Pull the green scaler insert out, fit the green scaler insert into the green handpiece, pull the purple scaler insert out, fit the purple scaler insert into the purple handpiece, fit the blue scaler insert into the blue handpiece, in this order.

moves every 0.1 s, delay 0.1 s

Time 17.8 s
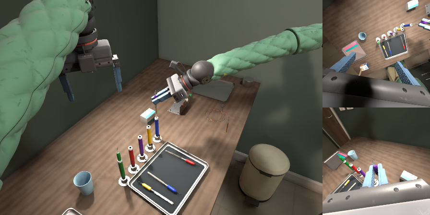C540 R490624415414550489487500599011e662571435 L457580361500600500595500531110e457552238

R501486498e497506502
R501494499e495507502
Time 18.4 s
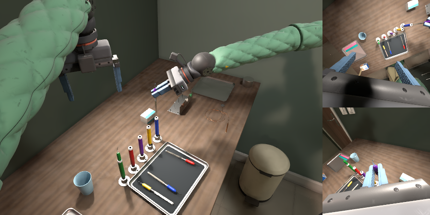C540 R490619415414550489486499599011e662570435 L457580361500600500595500531110e457552238

R494489486500505500500
R489490478500507500500e476468480
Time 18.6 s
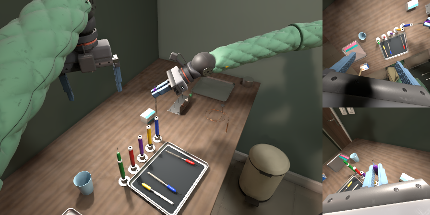C540 R490618414414550490488500599011e660562431 L457580362500600500595500531110e457552238

R487495474500509499500e474490489
R485499472500511499500e473515501
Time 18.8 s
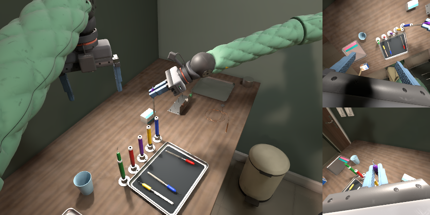C540 R487616409414550495494500600011e655558428 L457580361500600500595500531110e457552238

R483498470500513500500e467522502
R481498465500514501500
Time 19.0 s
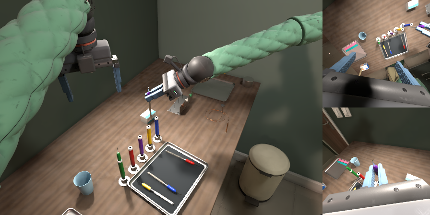C540 R483616403414551502502500600011e650562429 L457580361500600500595500531110e457551238

R481498465500514502500
R484501469500512502500
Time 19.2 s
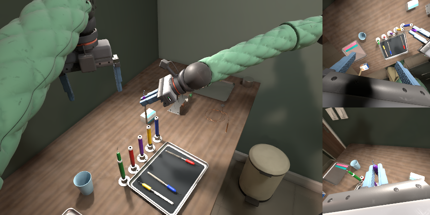C540 R479616396414551511512500599011e642565428 L457580362500600499595500531110e457551238

R491507481500507501500
R497511491
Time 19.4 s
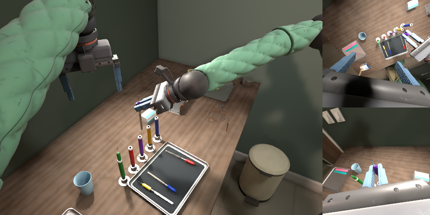C540 R475617390415550517520500598011e637567427 L457580361500600500595500531110e457552238

R501508498
hold
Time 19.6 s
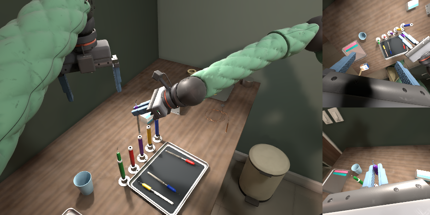C540 R475620389415550518521500598011e637569427 L457580361500600500595500531110e457551238

hold
hold
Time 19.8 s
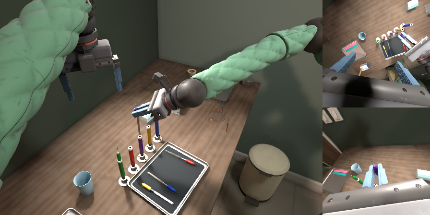C540 R475620389415550518521500598011e637569427 L457580362500600500595500531110e457551238

R501501498
R501504499
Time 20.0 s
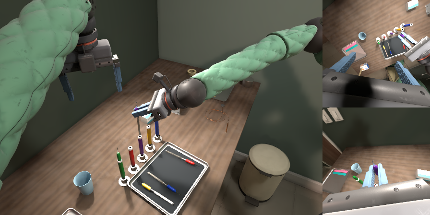C540 R475620389415550518521500598011e636569427 L457580361500600500595500531110e457552238

R501505500
R501504500
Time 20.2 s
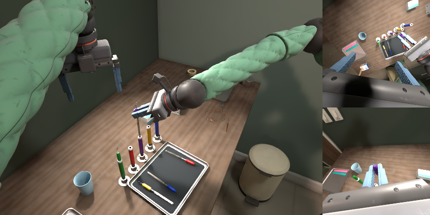C540 R475622389415550518521500598011e636570428 L457580361500600500595500531110e457551238

R502503499
R502503499
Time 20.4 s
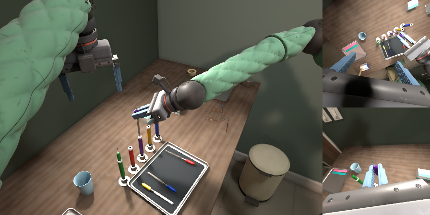C540 R475623389415550518521500598011e636571428 L457580362500600500595500531110e457551238

R501502499
R501500499
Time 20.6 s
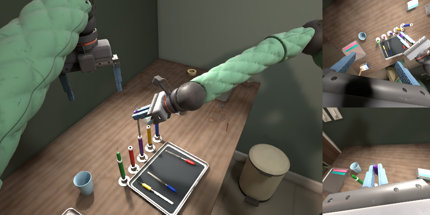C540 R475624389415550518521500598011e636572428 L457580361500600500595500531110e457551238

hold
R502498499500500500500
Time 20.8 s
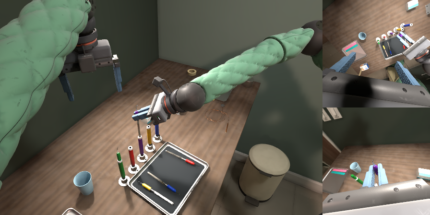C540 R475624389415550518521500598011e636571428 L457580361500600500595500531110e457551238

R502500499
R501510499
R501521499
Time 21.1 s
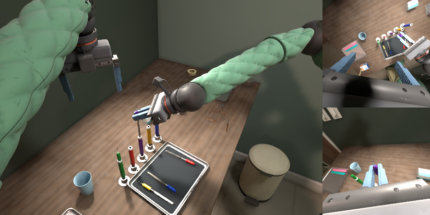C540 R475624389415550518521500598011e635573428 L457580361500600500595500531110e457551238

R501531499
R501535499
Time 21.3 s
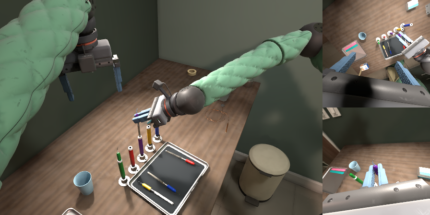C540 R475630389415550518521500598011e634578430 L457580361500600500595500531110e457551238

R501533499e490526504
R502528499e491523503
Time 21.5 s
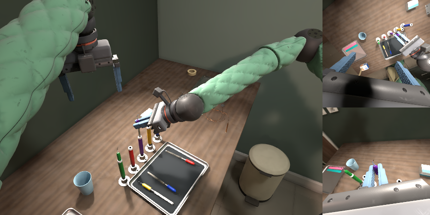C540 R475638389415550518521500598011e633583431 L457580361500600500595500531110e457551238

R502519499
R501513499
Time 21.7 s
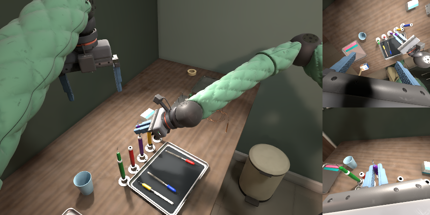C540 R475644389415550518521500598011e633587432 L457580361500600500595500531110e457551238

R501510499
R501510499
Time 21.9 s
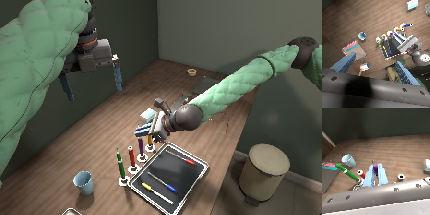C540 R475645389415550518521500598011e632588432 L457580361500600500595500531110e457551238

R501509499
R501504499500500499500
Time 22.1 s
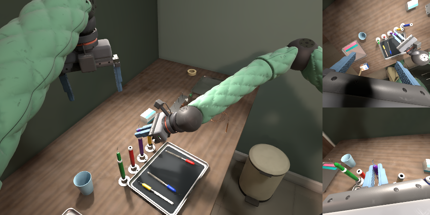C540 R475647389415549518521500598011e632590433 L457580361500600500595500531110e457551238

R501501499
R501499499
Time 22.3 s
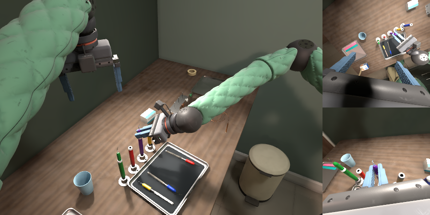C540 R475647389415549519521500598011e632590433 L457580361500600500595500531110e457552238

hold
hold
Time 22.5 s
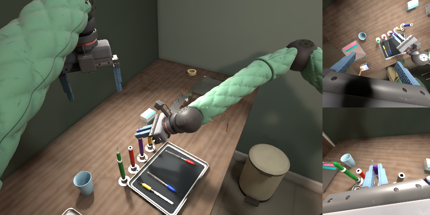C540 R475647389415549518521500598011e632589432 L457580361500600500595500531110e457552238

hold
hold
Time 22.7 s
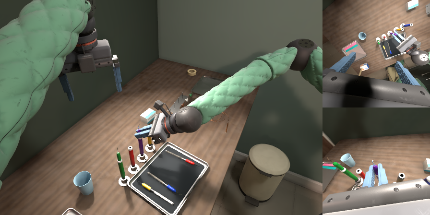C540 R475647389415550518521499598011e632589432 L457580361500600500595500531110e457551238

R501499499500500500527
hold
hold
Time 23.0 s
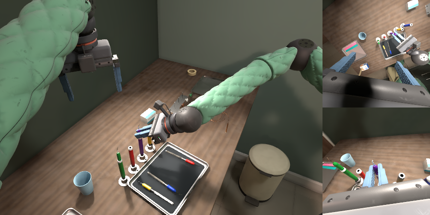C540 R475647389415550518521499598012e632589432 L457580361500600500595500531110e457551238

hold
hold
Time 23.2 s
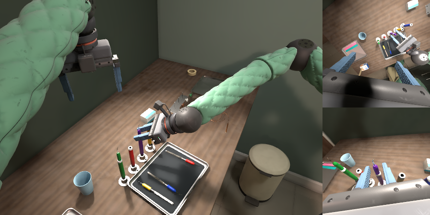C540 R475647389415550518521500598038e632589432 L457580361500600500595500531110e457551238

hold
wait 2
R512492496
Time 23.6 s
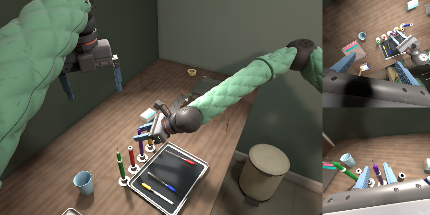C540 R475647389415550518521500598038e632589432 L457580361500600500595500531110e457551238

R524487493498502499500
R530488489486509494500
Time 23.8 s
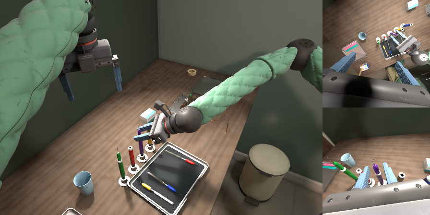C540 R478645388415550519521500598038e635587433 L457580361500600500595500531110e457551238

R529494483474518489500
R526501478467525486500
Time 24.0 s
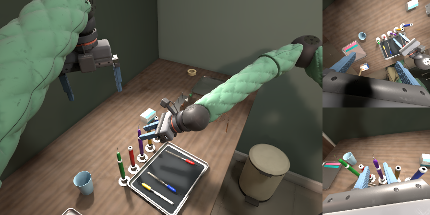C540 R484643386420557519530511595038e637584433 L457580361500600500595500531110e457551238

R522507477467528486500e485504495
R519509477469531486500
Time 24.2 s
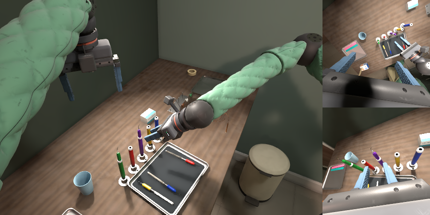C540 R489644381429568518548528583038e635585432 L457580361500600500595500531110e457551238

R519509477471534486500
R518508478474535487500
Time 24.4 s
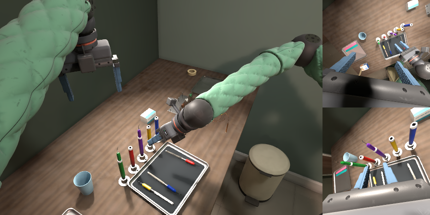C540 R493646377441579517569538562038e632586431 L457580361500600500595500531110e457551238

R518507478476537488500
R517506479480538490500
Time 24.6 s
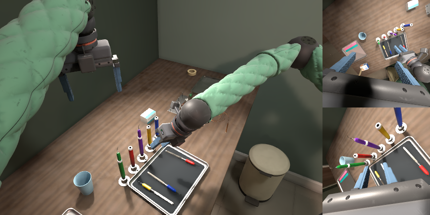C540 R496648372453587515585540535038e628587430 L457580361500600500595500531110e457551238

R516506480483539492500e480504491
R516505480485539494500e482502491
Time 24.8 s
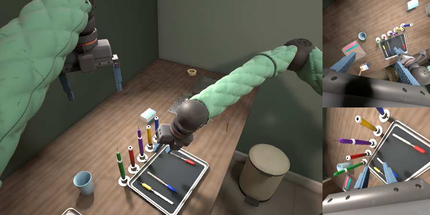C540 R500650368463592515593537504038e624588428 L457580361500600500595500531110e457551238

R515505481487539496500
R515505481489541498500
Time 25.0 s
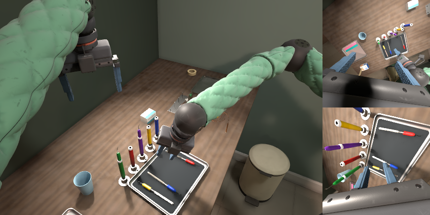C540 R503651365471595514591532475038e622587427 L457580361500600500595500531110e457551238

R515505481491541500500
R514504482492540503500
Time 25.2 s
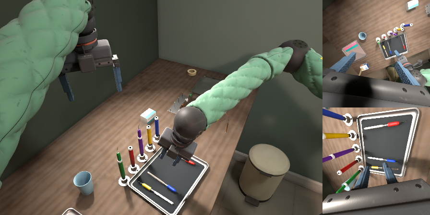C540 R505653361476596515580528447038e620587426 L457580361500600500595500531110e457551238

R513504482493541505500
R512505483494541508500
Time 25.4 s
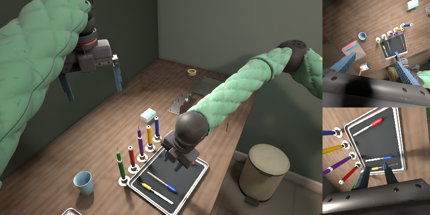C540 R508654357478596516560527425038e618587425 L457580361500600500595500531110e457551238

R511506484494541510500
R509507485494540512500
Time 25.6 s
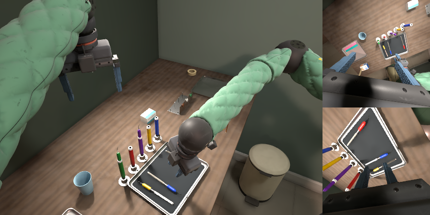C540 R510655354477596519534526410038e617587424 L457580361500600500595500531110e457551238

R507508487494540514500
R505510489493539516500
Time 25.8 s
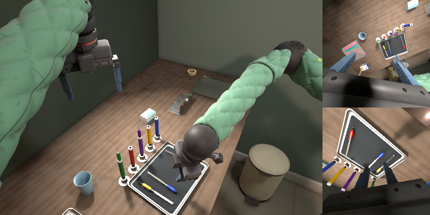C540 R512657351475594522504524403038e616588424 L457580361500600500595500531110e457551238

R503513492492540518500
R500517495492539519500
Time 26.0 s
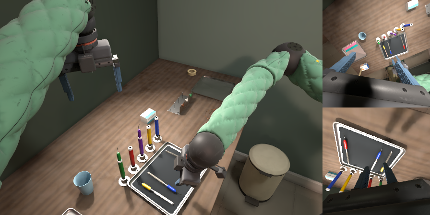C540 R512660349470592525474517405038e616592424 L457580361500600500595500531110e457551238

R497520498493533517500
R495522501495521511500
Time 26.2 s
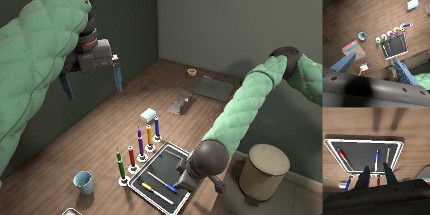C540 R512664348465589529447507415038e614597425 L457580361500600500595500531110e457551238

R495519503498508504500
R497511502
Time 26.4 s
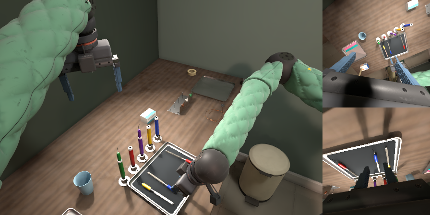C540 R511668349463588530438501422038e613601425 L457580361500600500595500531110e457551238

R499503500
hold
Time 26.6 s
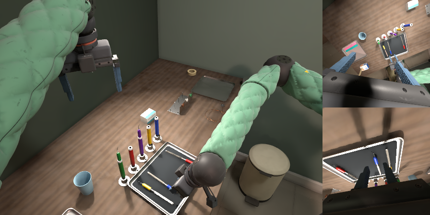C540 R510671349464588530437500422038e613601425 L457580361500600500595500531110e457551238

hold
hold
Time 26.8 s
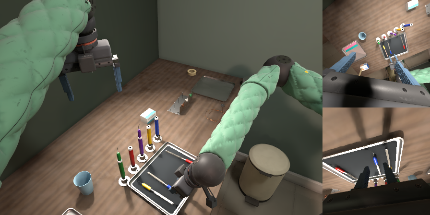C540 R510671349463588530437501422038e613601425 L457580361500600500595500531110e457551238

hold
R501498501
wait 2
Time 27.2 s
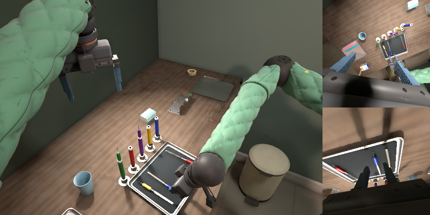C540 R510671349463588530437501422038e613601425 L457580361500600500595500531110e457551238

hold
R498506503500500501495
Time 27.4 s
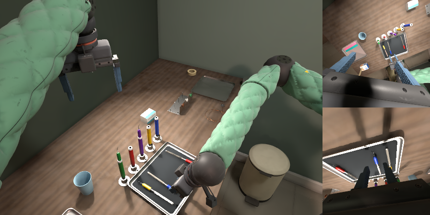C540 R510671349463588530437501422038e613601425 L457580361500600500595500531110e457551238

R495514506500500501490
R493519507
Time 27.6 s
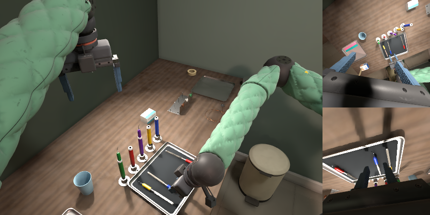C540 R509673351463588530437500422028e613603425 L457580361500600500595500531110e457551238

R493518506500499501496
R494514504e497508499
